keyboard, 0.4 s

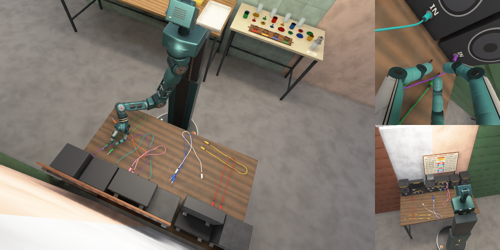R -363 1277 522, -44 53 -72, -88 -42 23, 22, tips 0 -19 152, 17 10 152, -17 10 153. Base. Camera 1374, 10 88 47, 99 -11 0

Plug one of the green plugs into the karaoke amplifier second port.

> a14 f8 w12 i2 e1 l1
